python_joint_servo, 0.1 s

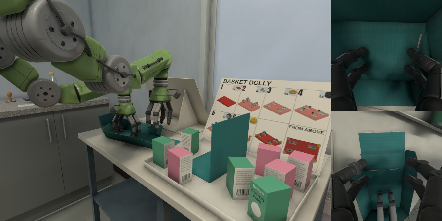R joints -21 22 29 54 126 140 -50, 545 -14 91, -8 -3 -100, -95 -30 8, 72, tips 18 -44 146, 18 44 146, -18 44 146, -18 -44 146. L joints -5 -2 29 75 134 128 66, 493 166 17, 1 0 -100, -30 96 0, 73, tips 19 44 147, 18 -44 146, -18 -44 147, -18 44 147. Torso joints 751. Base. Camera 51 -587 320, 66 72 -23, 73 -68 -1
right.servo_j([-0.375, 0.376, 0.503, 0.941, 2.201, 2.446, -0.869])
right.gripper.move(0.072)
right.move_thumb(0.018, -0.044, 0.146)
right.move_index(0.018, 0.044, 0.146)
right.move_middle(-0.018, 0.044, 0.146)
right.move_ring(-0.018, -0.044, 0.146)
left.servo_j([-0.079, -0.031, 0.511, 1.312, 2.344, 2.228, 1.155])
left.gripper.move(0.073)
left.move_thumb(0.019, 0.044, 0.147)
left.move_index(0.018, -0.044, 0.146)
left.move_middle(-0.018, -0.044, 0.147)
left.move_ring(-0.018, 0.044, 0.147)
torso.move(0.751)
base.move(0.000, 0.000, 0.000)

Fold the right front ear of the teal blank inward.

right.servo_j([-0.371, 0.091, 0.569, 1.248, 2.256, 2.349, -0.808])
right.gripper.move(0.073)
right.move_middle(-0.018, 0.044, 0.147)
left.servo_j([-0.075, -0.028, 0.497, 1.303, 2.358, 2.213, 1.161])
left.gripper.move(0.071)
left.move_thumb(0.019, 0.045, 0.147)
left.move_index(0.018, -0.042, 0.147)
left.move_ring(-0.018, 0.041, 0.147)
